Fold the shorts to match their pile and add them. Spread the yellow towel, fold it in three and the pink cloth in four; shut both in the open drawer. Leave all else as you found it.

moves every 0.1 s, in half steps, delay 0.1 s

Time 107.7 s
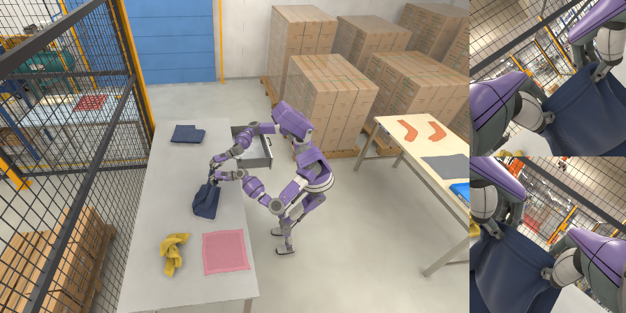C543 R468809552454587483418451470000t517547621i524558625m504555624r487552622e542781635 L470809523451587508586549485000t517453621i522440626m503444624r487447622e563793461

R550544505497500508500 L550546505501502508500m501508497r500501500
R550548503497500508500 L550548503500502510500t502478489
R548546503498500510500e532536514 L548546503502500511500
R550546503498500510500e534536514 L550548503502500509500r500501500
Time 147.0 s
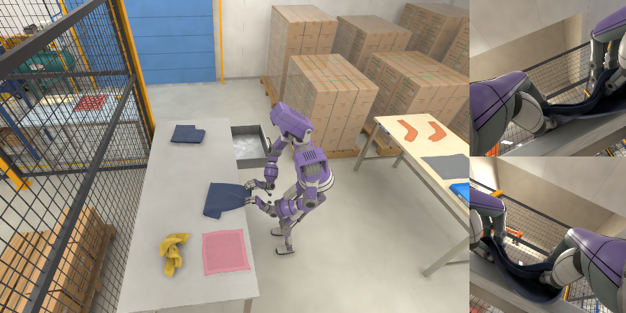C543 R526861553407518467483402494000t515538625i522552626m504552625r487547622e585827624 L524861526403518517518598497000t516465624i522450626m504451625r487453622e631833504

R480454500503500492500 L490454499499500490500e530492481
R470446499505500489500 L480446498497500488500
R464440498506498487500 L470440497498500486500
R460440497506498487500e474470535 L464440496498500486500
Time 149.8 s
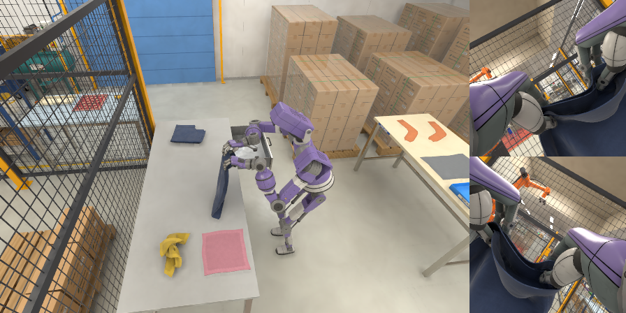C543 R487769550434571476434429476000t514538625i522552626m504551625r487547622e543777639 L489769523430571512570571488000t516464625i522449626m504451625r487453622e569815485

R500426500503500494500e479448486 L500426500499500494500
R500426500503500494500e482448484 L500426500499500494500e441424483
R500430500503500494500e486452484 L500432500499500494500e450422476
R500436500500500496500e489456487 L500436500498500496500
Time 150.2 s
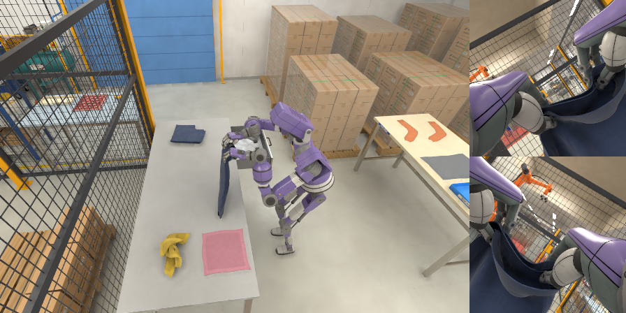C543 R487754550437574477430433474000t514538625i522552626m504551625r487547622e538767636 L489754523434575512574567488000t516464625i522449626m504451625r487453622e555801485

R500448500500500496500 L500446500498500496500
R500462500 L500460500
R500474500 L500472500
R500486500 L500486500
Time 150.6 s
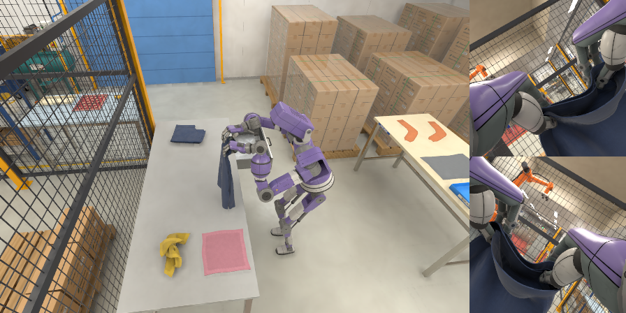C543 R487742550439576477429435474000t514538625i522552626m504551625r487547622e536759633 L489742523437577511576564487000t516464625i522449626m504451625r487453622e548789485

R500494500500500500500
hold
hold
hold
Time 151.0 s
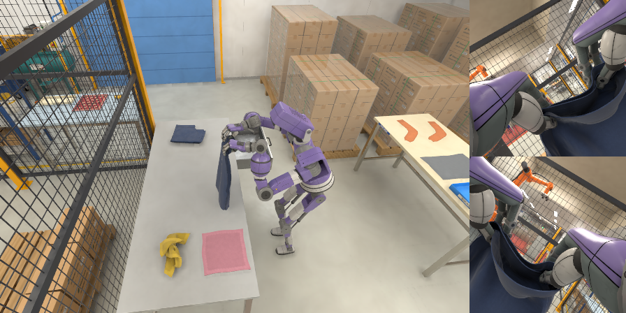C543 R487741550439576478428435474000t514538625i522552626m504551625r487547622e536758633 L489741523437577511575564487000t516464625i522449626m504451625r487453622e547788485

hold
hold
hold
E500490
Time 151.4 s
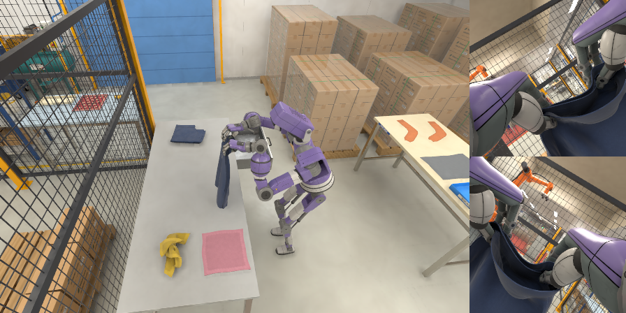C543 R487741550439576478428435474000t514538625i522552626m504551625r487547622e536758633 L489741523436576511575564487000t516464625i522449626m504451625r487453622e547788485

E500469
E500447
E500440
E500455
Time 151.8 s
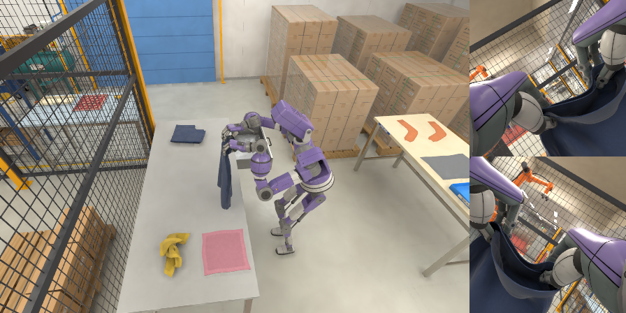C543 R487741550439576478428435474000t514538625i522552626m504551625r487547622e536758633 L489741523436576511575564487000t516464625i522449626m504451625r487453622e547788485

hold
hold
hold
hold
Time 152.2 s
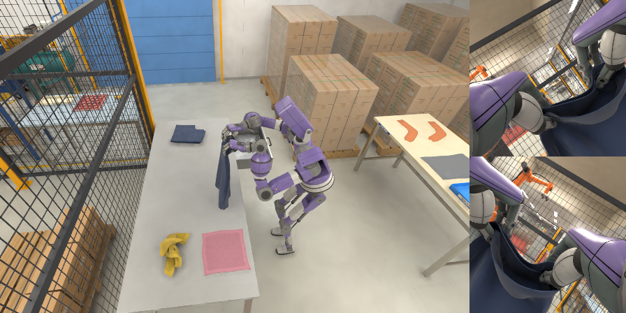C543 R487741550439576478428435474000t514538625i522552626m504551625r487547622e536758633 L489741523436576511575564487000t516464625i522449626m504451625r487453622e547788485

hold
hold
hold
hold
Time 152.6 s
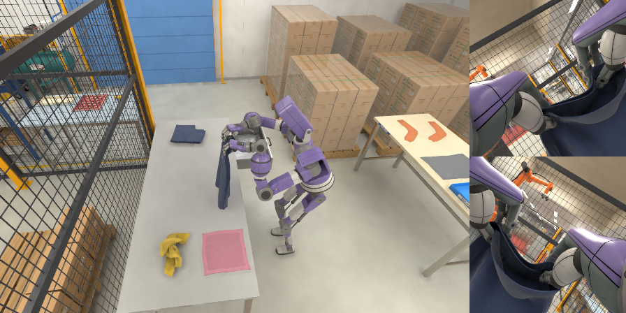C543 R487741550439576478428435474000t514538625i522552626m504551625r487547622e536758633 L489741523436576511575564487000t516464625i522449626m504451625r487453622e547788485

hold
hold
hold
hold
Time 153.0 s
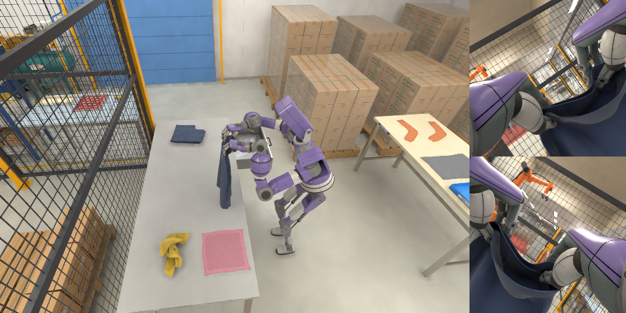C543 R487741550439576478428435474000t514538625i522552626m504551625r487547622e536758633 L489741523436576511575564487000t516464625i522449626m504451625r487453622e547788485

hold
hold
hold
hold
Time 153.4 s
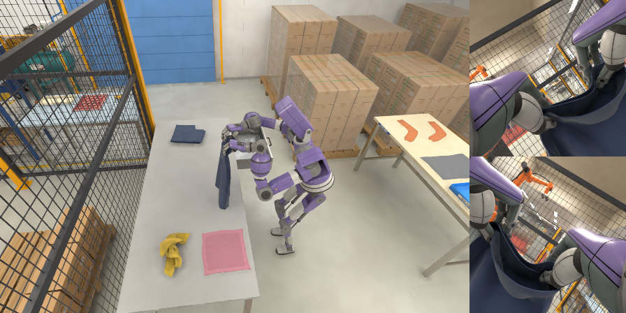C543 R487741550439576478428435474000t514538625i522552626m504551625r487547622e536758633 L489741523436576511575564487000t516464625i522449626m504451625r487453622e547788485

hold
hold
hold
hold
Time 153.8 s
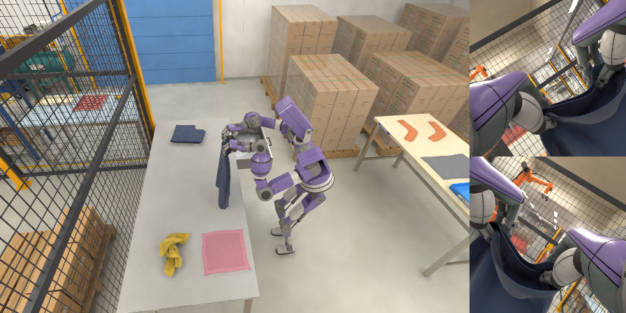C543 R487741550439576478428435474000t514538625i522552626m504551625r487547622e536758633 L489741523436576511575564487000t516464625i522449626m504451625r487453622e547788485

hold
hold
hold
hold
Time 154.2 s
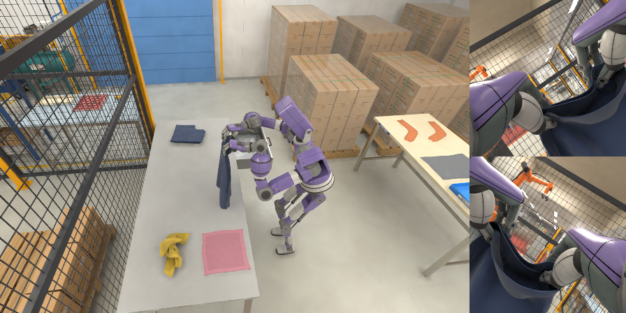C543 R487741550439576478428435474000t514538625i522552626m504551625r487547622e536758633 L489741523436576511575564487000t516464625i522449626m504451625r487453622e547788485

hold
hold
hold
hold
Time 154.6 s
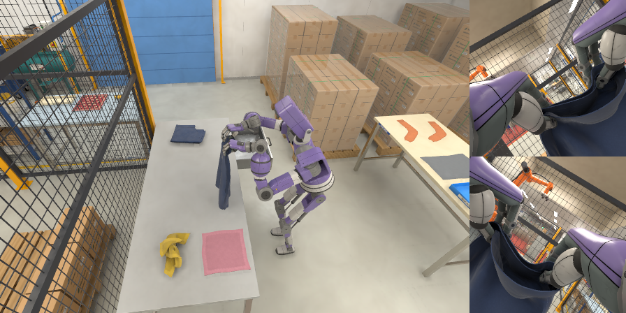C543 R487741550439576478428435474000t514538625i522552626m504551625r487547622e536758633 L489741523436576511575564487000t516464625i522449626m504451625r487453622e547788485

hold
hold
hold
hold
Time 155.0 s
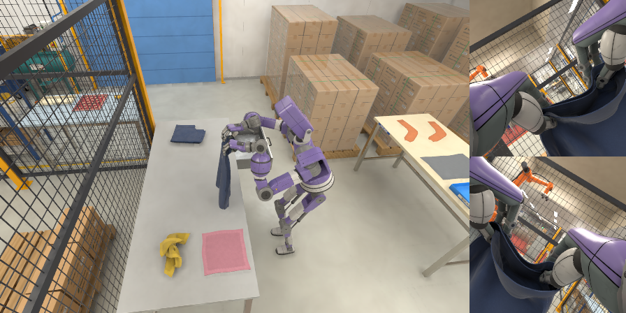C543 R487741550439576478428435474000t514538625i522552626m504551625r487547622e536758633 L489741523436576511575564487000t516464625i522449626m504451625r487453622e547788485

hold
hold
R500498500 L502496500
R504482500e498510482 L504482500e502484500
R508458501500500502500e502514464 L506460501500500502500e510464501
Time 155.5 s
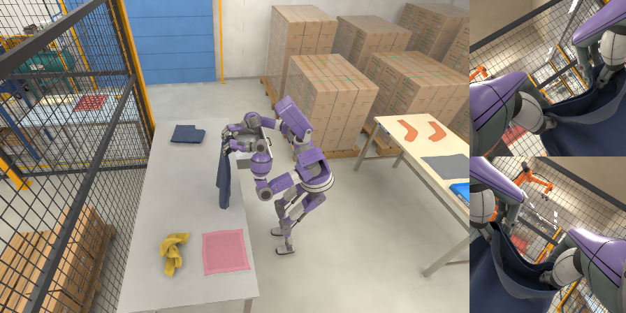C543 R487740550439576478428435474000t514538625i522552626m504551625r487547622e536758633 L489740523437577511575564487000t516464625i522449626m504451625r487453622e547788485

R506444501e511504459 L508444501e518448500
R504450500502502502500e517498460 L506446501500500502500e524448501
R500460500e522498462 L500458500e530456501
R494478499500500498500e528506467 L494478499500500498500e534468500
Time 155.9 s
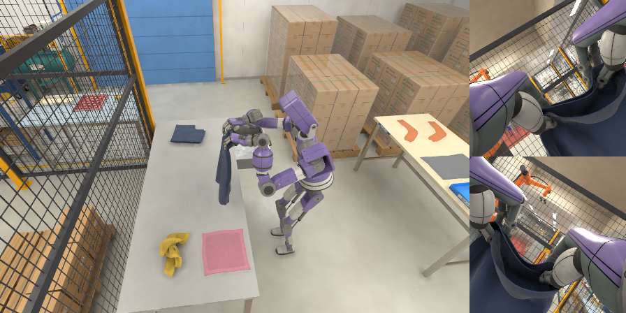C543 R489728550438575478430434474000t514538625i522552626m504551625r487547622e538759625 L491728523435575511574566487000t516464625i522449626m504451625r487453622e550777485

R490502499500500496500e522522468 L490504499500500496500e526490501
R490516499e508526479 L490516499500500496500
R494512499
L502492500
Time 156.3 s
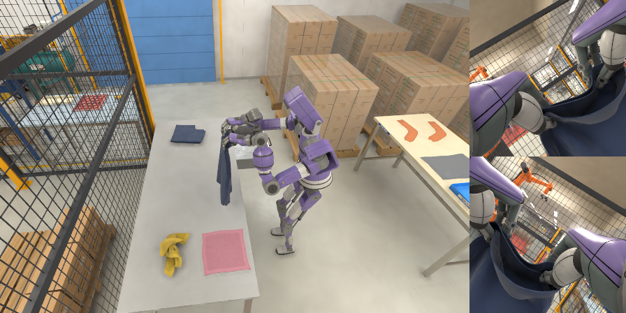C543 R487729550440577478428436474000t514538625i522552626m504551625r487547622e542762619 L489729523437577511576564487000t516464625i522449626m504451625r487453622e556774485

hold
R504498500500500500500
hold
hold
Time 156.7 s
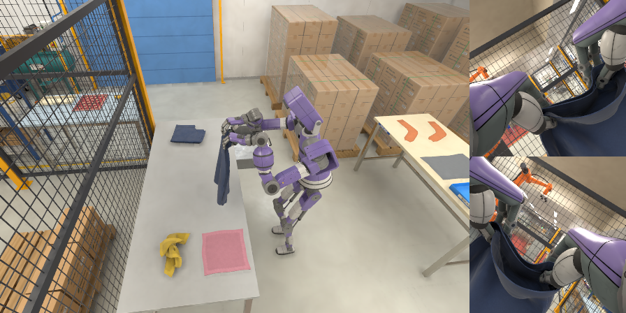C543 R487728550439576478428436474000t514538625i522552626m504551625r487547622e542762618 L489729523437577511576564487000t516464625i522449626m504451625r487453622e555774486

hold
B499499500
B497495500
B495490500
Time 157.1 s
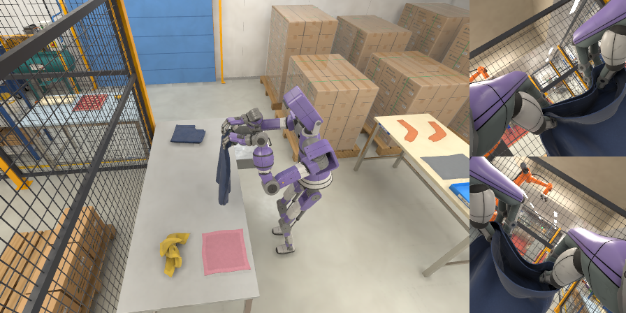C543 R487729550439577478428436474000t514538625i522552626m504551625r487547622e542762619 L489729523437577511576564487000t516464625i522449626m504451625r487453622e555774486

B492485501
B489480501
B487476501
R502496502 B485473501
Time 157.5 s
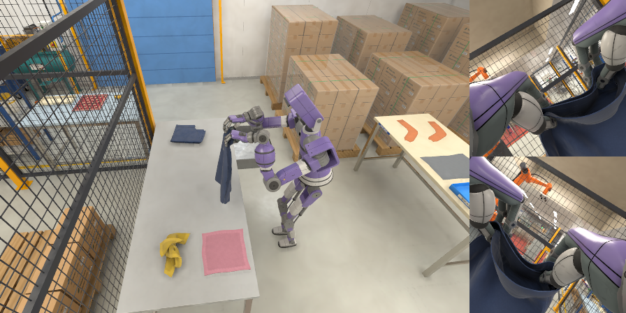C543 R490728557439577478428436473000t514538625i522552626m504551625r487547622e545762625 L493729530437577511576564488000t516464625i522449626m504451625r487453622e558774492

B484470501
B482467501
B481465501
B480463502
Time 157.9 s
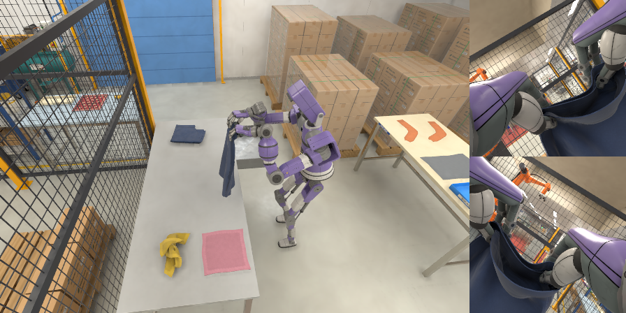C543 R496728571440577478428436473000t514538625i522552626m504551625r487547622e550762638 L499729544437577511576564488000t516464625i522449626m504451625r487453622e564774505

B480463502
B481464501
B481464501
B481466501
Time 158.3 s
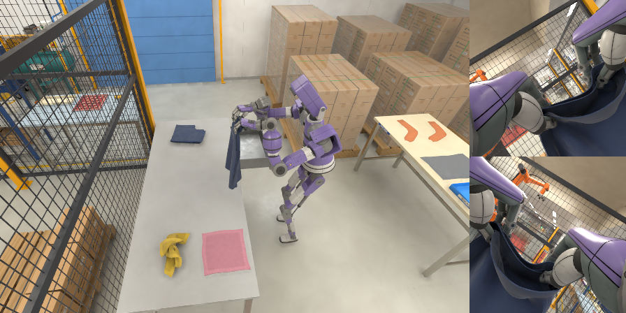C543 R504728587440576477429435473000t514538625i522552626m504551625r487547622e557762654 L507728560436576510576564488000t516464625i522449626m504451625r487453622e572774522

B482468501
B485471501
B487475501
B488479501
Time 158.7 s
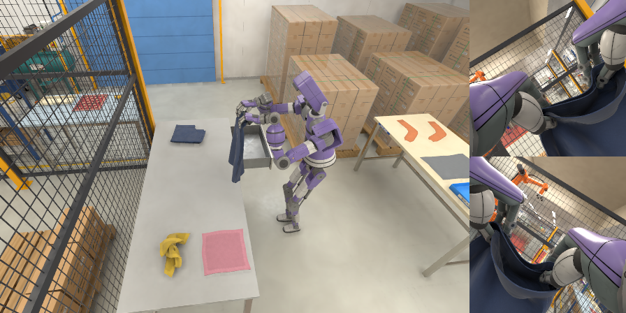C543 R511728602440576477429435473000t514538625i522552626m504551625r487547622e563762669 L513728574436576510576565488000t516464625i522449626m504451625r487453622e578774536

B490483501
B493487501
B496492500
hold
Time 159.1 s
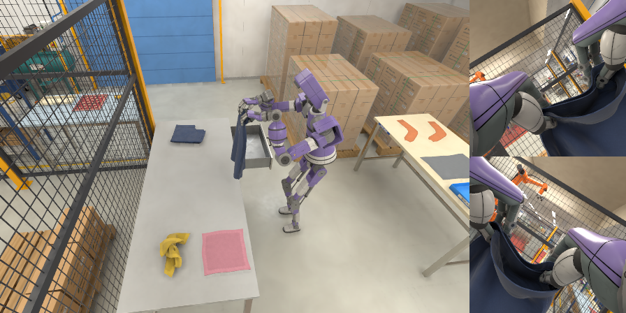C543 R514728608440576477429435473000t514538625i522552626m504551625r487547622e567762677 L516728581436576510576565489000t516464625i522449626m504451625r487453622e582774544

B500498500
B500496501
B500492501
B500488500
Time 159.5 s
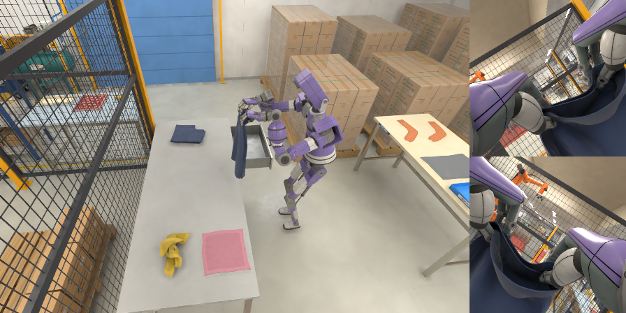C543 R513728609440577477429436472000t514538625i522552626m504551625r487547622e567762678 L516728582436576510576564489000t516464625i522449626m504451625r487453622e583774546

B500485500
B500483500
B500480500
B500478501
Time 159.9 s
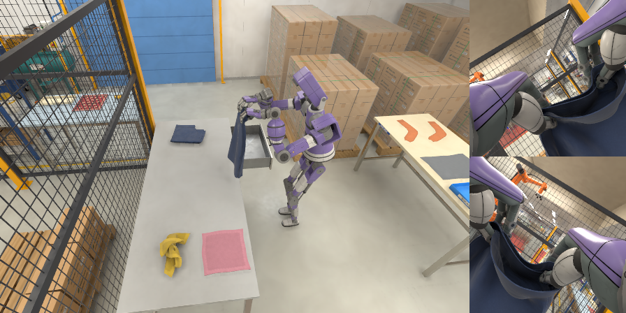C543 R513728616440576477429436472000t514538625i522552626m504551625r487547622e566762684 L515728589436577510576564489000t516464625i522449626m504451625r487453622e582774552

B500475501
B500472501
B500470500
B500468501
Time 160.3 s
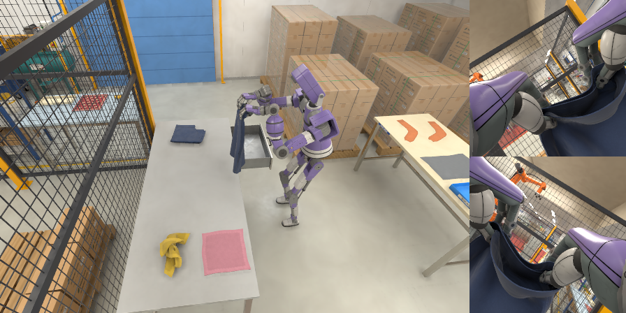C543 R512728627440576477429436472000t514538625i522552626m504551625r487547622e565762695 L514728600436576510576564489000t516464625i522449626m504451625r487453622e581774562

B500467501
B500465501
B500463501
B500462501
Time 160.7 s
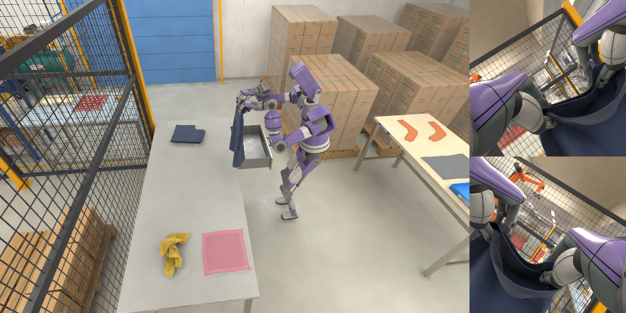C543 R510728641440576477429436472000t514538625i522552626m504551625r487547622e564762709 L513728614436576510576564489000t516464625i522449626m504451625r487453622e580774577

B500462501
B500461501
B500461501
B500460501
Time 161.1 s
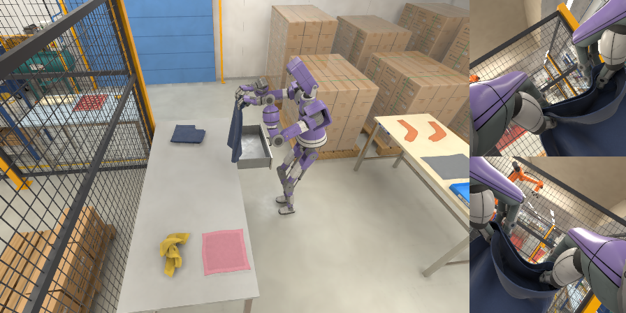C543 R508728658440576477429436472000t514538625i522552626m504551625r487547622e562762725 L511728630436576509576564489000t516464625i522449626m504451625r487453622e578774593

B500462500
B500462500
B500462501
B500463501
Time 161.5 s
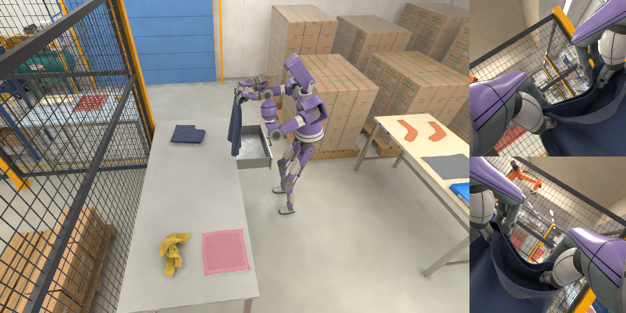C543 R507728674440576476429436472000t514538625i522552626m504551625r487547622e560762742 L510728647436576509576564489000t516464625i522449626m504451625r487453622e577774610

B500464501
B500466501
B500468501
B500470501
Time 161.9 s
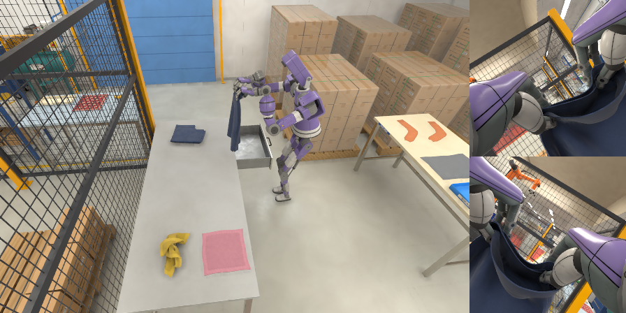C543 R505728689440576476429436472000t514538625i522552626m504551625r487547622e558762758 L508728662436576509576564490000t516464625i522449626m504451625r487453622e575774625

B500472501
B500474501
B500477500
B500480500
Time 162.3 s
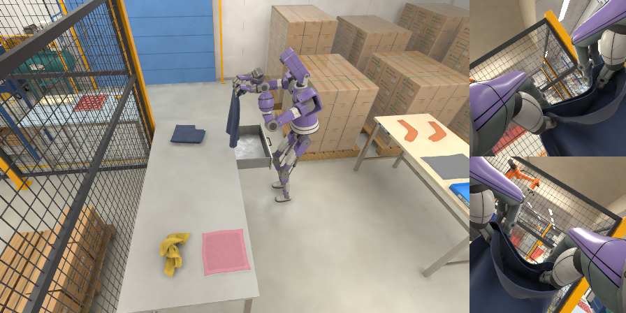C543 R504728701440576476429435471000t514538625i522552626m504551625r487547622e556762770 L507728674436576509576564490000t516464625i522449626m504451625r487453622e574774637

B500483500
B500486500
B500488500
B500491501
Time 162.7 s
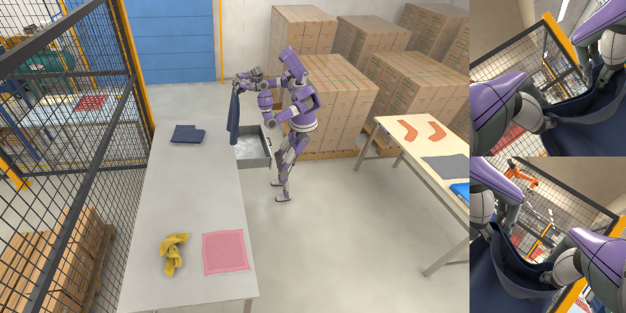C543 R503728708440576476429435471000t514538625i522552626m504551625r487547622e556762777 L506728681436576509576564490000t516464625i522449626m504451625r487453622e573774645

B500495501
hold
hold
hold
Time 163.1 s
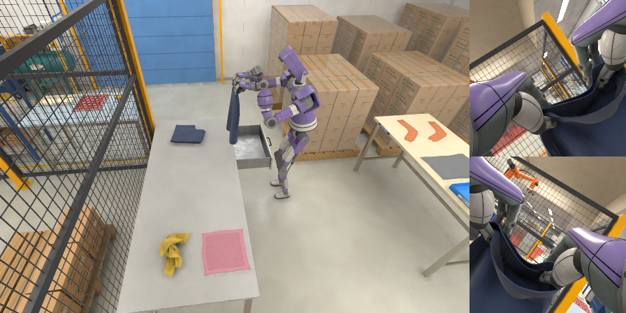C543 R503728710440576476429435471000t514538625i522552626m504551625r487547622e555762780 L506728682436576509576564490000t516464625i522449626m504451625r487453622e573774648

hold
hold
hold
hold
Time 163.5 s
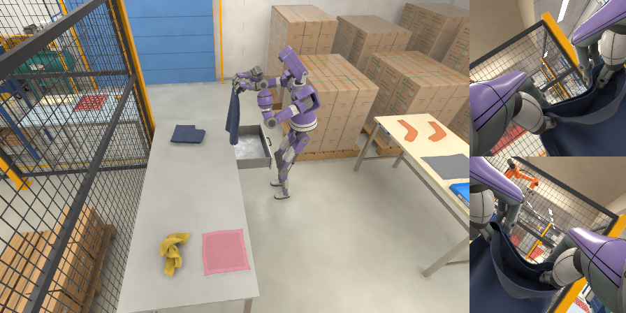C543 R503728710440576476429436471000t514538625i522552626m504551625r487547622e555762780 L506728682436576509576564490000t516464625i522449626m504451625r487453622e573774647

hold
E496503
E476513
E445529
